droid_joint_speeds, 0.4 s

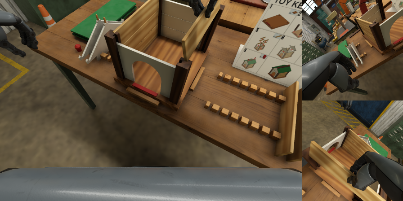R joints 78 64 -50 97 106 -89 -12, 569 -159 295, -17 -22 -96, 39 88 -27, 3, tips 17 36 123, 24 56 125, 6 55 124, -13 53 121. L joints -7 74 28 125 87 -79 3, 477 382 241, 0 0 -100, -91 42 0, 22, tips 17 -27 124, 25 -66 125, 6 -66 124, -14 -66 121. Torso joints 629. Base. Head 0 60. Camera 117 0 546, 50 0 -87, 0 -100 0

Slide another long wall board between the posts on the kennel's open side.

[-0.29, 0.26, 0.22, 0.24, 0.11, 0.36, -0.14, 1.00, 0.000, 0.000, 0.000, 0.000, 0.000, 0.000, 0.000, 0.000, 0.000, 0.000, 0.000, 0.000, 0.00, 0.00, 0.00, 0.00, 0.00, 0.00, 0.00, 0.77, 0.000, 0.000, 0.000, 0.000, 0.000, 0.000, 0.000, 0.000, 0.000, 0.000, 0.000, 0.000, 0.000, 0.000, 0.000, 0.000, 0.00, 0.00]
